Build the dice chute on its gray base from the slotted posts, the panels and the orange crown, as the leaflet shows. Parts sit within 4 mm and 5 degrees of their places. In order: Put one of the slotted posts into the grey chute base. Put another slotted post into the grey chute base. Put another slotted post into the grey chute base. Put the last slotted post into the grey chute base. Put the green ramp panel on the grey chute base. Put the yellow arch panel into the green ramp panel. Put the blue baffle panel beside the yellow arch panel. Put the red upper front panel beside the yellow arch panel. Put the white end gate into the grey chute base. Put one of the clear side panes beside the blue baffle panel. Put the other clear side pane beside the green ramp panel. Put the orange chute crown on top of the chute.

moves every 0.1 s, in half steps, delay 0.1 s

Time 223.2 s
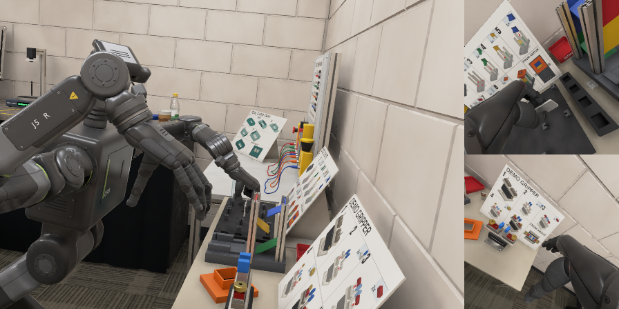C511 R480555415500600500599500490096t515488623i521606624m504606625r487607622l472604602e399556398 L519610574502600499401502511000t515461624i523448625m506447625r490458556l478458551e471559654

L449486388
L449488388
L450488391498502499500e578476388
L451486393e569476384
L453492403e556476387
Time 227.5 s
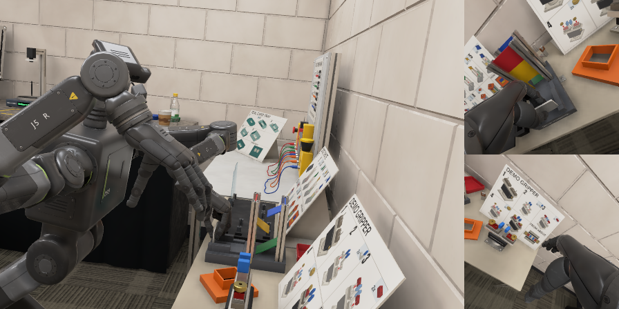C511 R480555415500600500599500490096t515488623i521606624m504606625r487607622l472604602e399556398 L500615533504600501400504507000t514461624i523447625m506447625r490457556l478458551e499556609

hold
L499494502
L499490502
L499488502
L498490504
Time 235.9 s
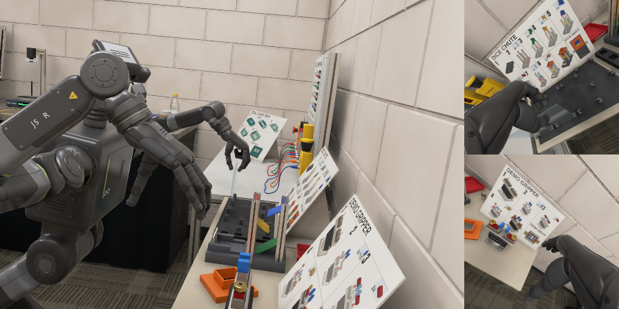C511 R480555415500600500599500490096t515488623i521606624m504606625r487607622l472604602e399556398 L513590631500600500401500512015t515468624i523439625m506437625r490460566l479461559e425566672

L500522500t500498500i500502500m500501500
L500510500t500501501i500500501m500500501r500500501
Lt500499500i500501500m500501500
Lt501494499i500503499m500503499r500499498l500500499
Lt500498500i500504500m500502500r500499500l499500500
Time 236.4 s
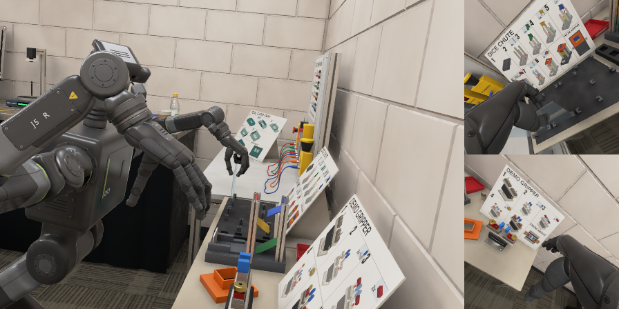C511 R480555415500600500599500490096t515488623i521606624m504606625r487607622l472604602e399556398 L513593631500600500401500511010t515465624i523441625m506439625r490460566l479461559e424567672

Lt500497500i500505500m500504500l500500501
Lt499498501i500504500r500500501l500500501
Lt500497500i500506499m500504500
Lt500496500i500505500m500504500
Lt500500499i501500500m500504500
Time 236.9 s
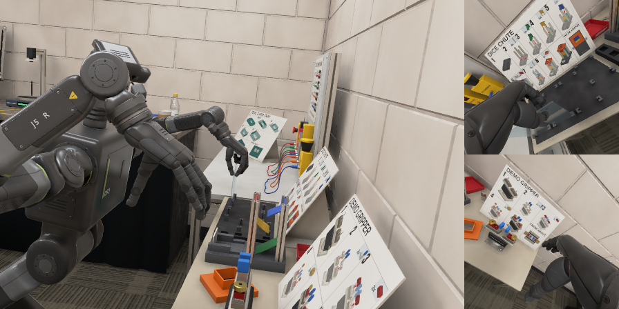C511 R480555415500600500599500490096t515488623i521606624m504606625r487607622l472604602e399556398 L513593631500600500401500511002t515462625i524447626m506444625r490459566l478461560e424567672

Li500499500m500505501
Lt500496499i499503499m500500499
Lt501491498i499506499m500501499r500500498l501500498
Lt501487496i498508497m499502497r500500497l501500497
Lt501487496m499504498
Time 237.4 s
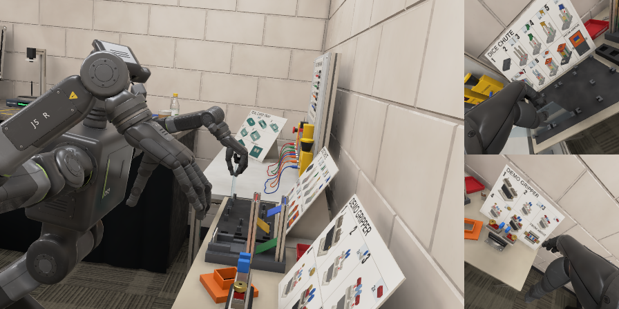C511 R480555415500600500599500490096t515488623i521606624m504606625r487607622l472604602e399556398 L513593631500600500401500511000t515461624i524448626m506446625r490459564l479461558e424567672

Lt501488496r500500497l501500497
Lm500504498r500500497
Li498508497l501500498
Lr500500497l500500498
hold
L503492499r500499497l500500498
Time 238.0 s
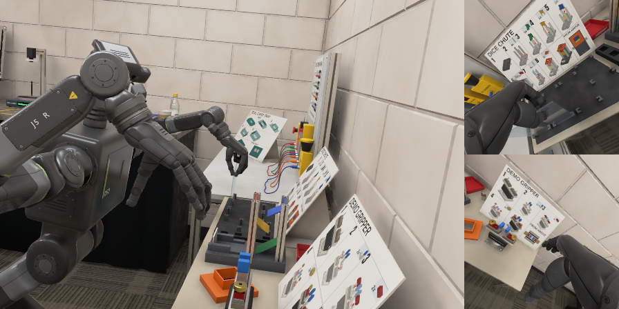C511 R480555415500600500599500490096t515488623i521606624m504606625r487607622l472604602e399556398 L513593631500600500401500511000t515461624i524447626m506447624r490460560l479461554e424567672

L503480499
L502456496500502500500r500499498l500499498
L501432494500504500500
L506418476500510500500
L511418455498518499500r499499499l500499499
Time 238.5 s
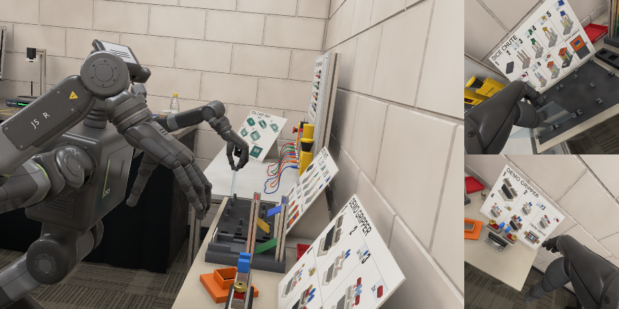C511 R480555415500600500599500490096t515488623i521606624m504606625r487607622l472604602e399556398 L513584630500600500401500513000t515461624i524448626m506446625r490459557l479460552e429565672

L516428428498528499500
Re499500502 L519446412498536499500e568464484
L521456402498540499500
L522460400499540497500
L522464400498540499500
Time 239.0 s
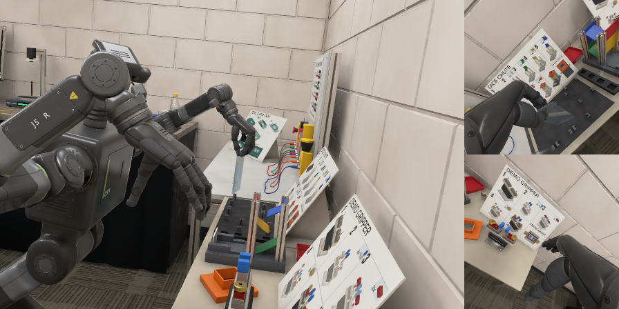C511 R480555415500600500599500490096t515488623i521606624m504606625r487607622l472604602e399556398 L518568608501600498409501542000t515461624i524448626m506446625r490458556l478459551e446557667

L522462400498542499500
L522462400498540499500
L522462400496540498500
L520462400496540498500e568462449
L521462402497540497500
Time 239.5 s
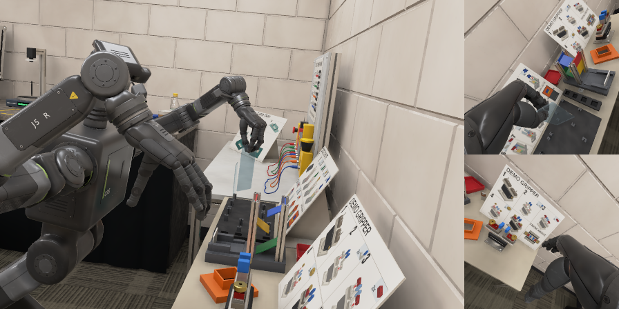C511 R480555415500600500599500490096t515488623i521606624m504606625r487607622l472604602e399556398 L522560585500600497427502568000t515461624i524448626m506446625r490458556l478459551e464548656

L519462401499540497500
L519464401498542499500
L521462402496542498500
L521460402496540498500
L521462402496540498500e557470409
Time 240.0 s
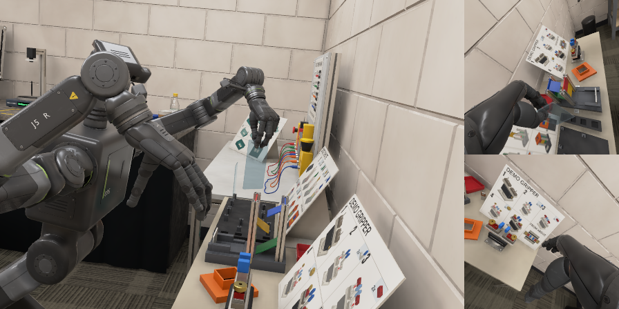C511 R480555415500600500599500490096t515488623i521606624m504606625r487607622l472604602e399556398 L528550558500600495458505591000t515461624i524448626m506446625r490458556l478459551e481541638

L519462401499540497500
L519460403497540497500
L518462401496540498500
L520464406496540498500
L518466410499538497500
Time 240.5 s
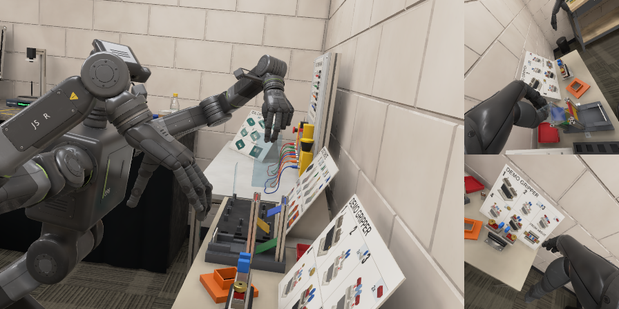C511 R480555415500600500599500490096t515488623i521606624m504606625r487607622l472604602e399556398 L532542536499600493488506599000t515461624i524448626m506446625r490458556l478459551e493535611

L515478421499532497500
L510500437498526499500
L509522460498518499500
L505534483e505512489
L502532496e504514511
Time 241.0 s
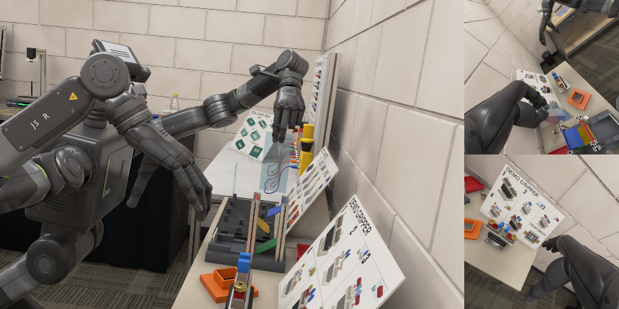C511 R480555415500600500599500490096t515488623i521606624m504606625r487607622l472604602e399556398 L536541519498600493512507599000t515461624i524448626m506446625r490458556l478459551e495534592

L498522504
L497512501
L497504501
L497502501
hold
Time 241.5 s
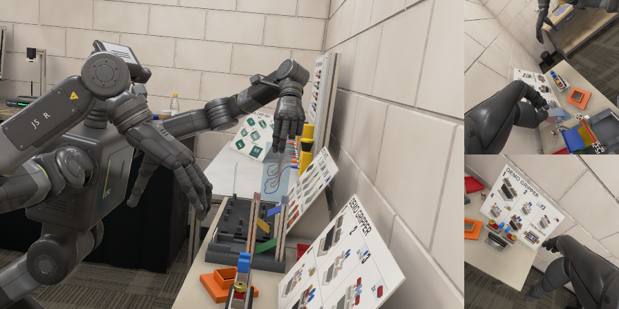C511 R480555415500600500599500490096t515488623i521606624m504606625r487607622l472604602e399556398 L536546519499600493512507599000t515461624i524448626m506446625r490458556l478459551e496536594

L498500504
hold
hold
hold
L497496503500502500500
hold
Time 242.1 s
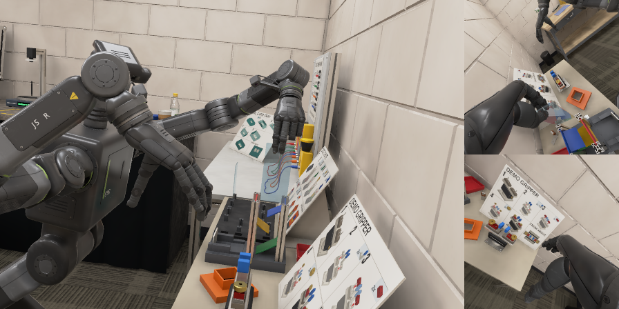C511 R480555415500600500599500490096t515488623i521606624m504606625r487607622l472604602e399556398 L536546519499600493512507599000t515461624i524448626m506446625r490458556l478459551e496536594

L495498502500498500500
L494500504503494499500
L491502505503490499500
L491500505503488499500
L492500503503490499500
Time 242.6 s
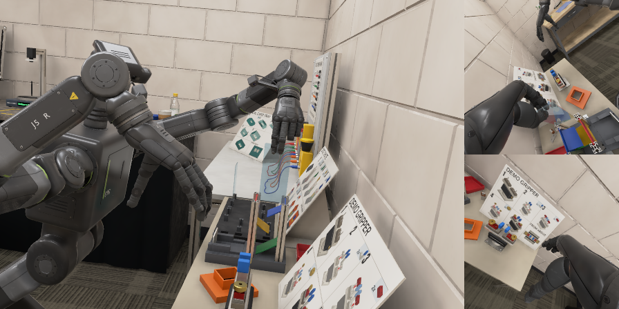C511 R480555415500600500599500490096t515488623i521606624m504606625r487607622l472604602e399556398 L535547519499600495505505600000t515461624i524448626m506446625r490458556l478459551e496536597

hold
hold
L499500502
hold
hold
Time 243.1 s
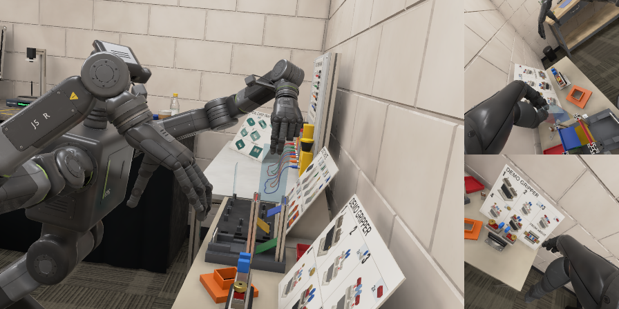C511 R480555415500600500599500490096t515488623i521606624m504606625r487607622l472604602e399556398 L535547519500600495504505600000t515461624i524448626m506446625r490458556l478459551e496536597

hold
hold
hold
hold
L495496507
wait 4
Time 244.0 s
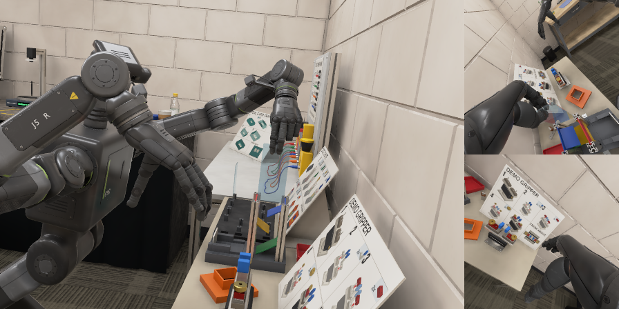C511 R480555415500600500599500490096t515488623i521606624m504606625r487607622l472604602e399556398 L534547520500600495504505600000t515461624i524448626m506446625r490458556l478459551e496536598

Lt502490497i498508497r500499499l500499500
L497502503
L497504503500498500500
L498508504
L498506504
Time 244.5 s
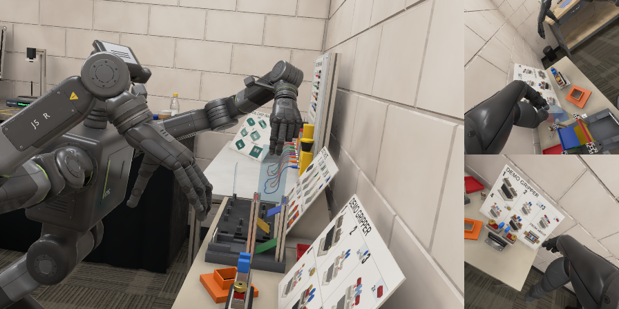C511 R480555415500600500599500490096t515488623i521606624m504606625r487607622l472604602e399556398 L534548520500600495504505600000t515461624i524448625m506446625r490457556l478458551e496537599

L497506503
L497504503
hold
hold
hold
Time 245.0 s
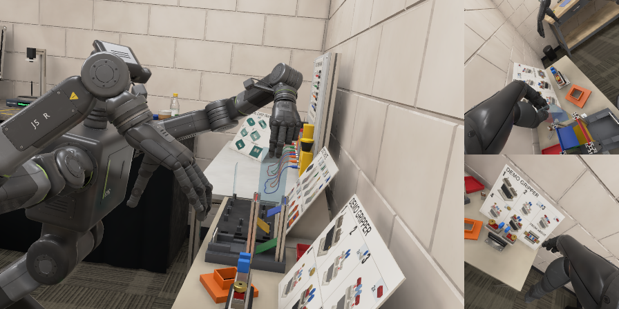C511 R480555415500600500599500490096t515488623i521606624m504606625r487607622l472604602e399556398 L534549520500600496504504600000t515461624i524448625m506446625r490457556l478458551e496538599

L498506504
L499520502
L499540502502500501500
L499554502
L497564501e506532520
L497570501e505532524
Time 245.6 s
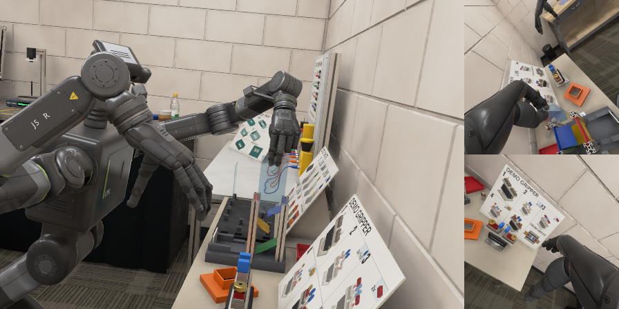C511 R480555415500600500599500490096t515488623i521606624m504606625r487607622l472604602e399556398 L534558520499600497504504600000t515461624i524448625m506446625r490457556l478458551e497543603

L497570503
L499570502500498500500
L499570502
L499570502
L497564501
